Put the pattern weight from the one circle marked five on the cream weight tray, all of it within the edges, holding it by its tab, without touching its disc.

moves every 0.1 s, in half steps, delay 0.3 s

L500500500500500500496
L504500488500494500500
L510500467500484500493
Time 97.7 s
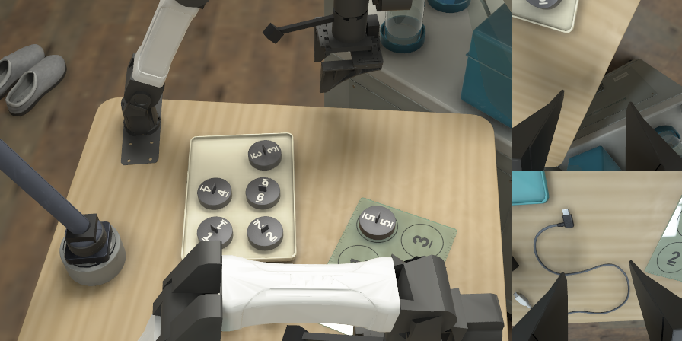C551 R513745356499600501498499600075 L510747503500600499498501600075

L519500445500474500500
L528502427500468500493
L529506418501464502500
L530506416501462504493
L528506414501462504500
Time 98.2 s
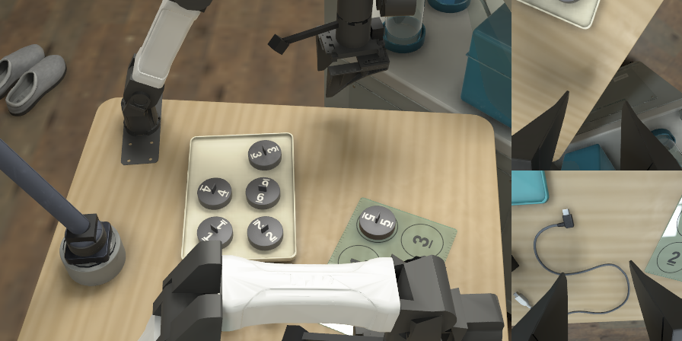C551 R513745356499600501498499600075 L513747494501600498483502599057

L526506415501460504493
L523508418503462503500
L523512420503462503493
L522514416503462503500
L522514414503460501493
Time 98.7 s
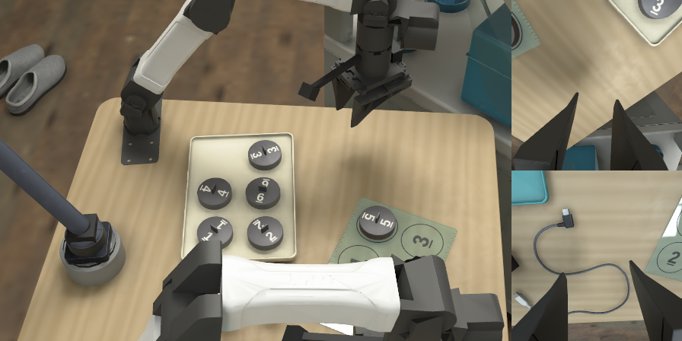C551 R513745356499600501498499600075 L521747473502600498452502588043

L521516413500462500500
L521520413499462498500
L523524412499460496500
L522528414497460497500
L519530432497468497500
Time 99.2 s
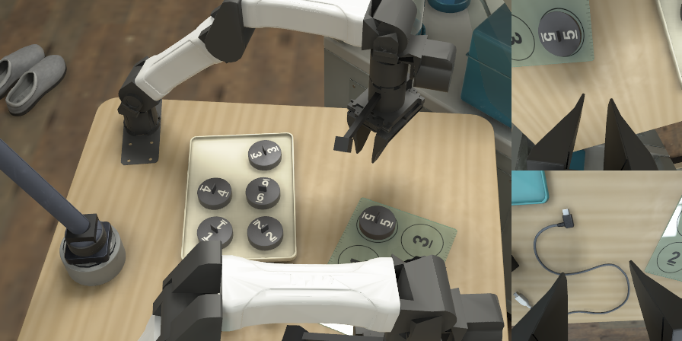C551 R513745356499600501498499600075 L527749452505600497426506567029

L515532457499476498500
L511526475500486500500
hold
L506514494
hold
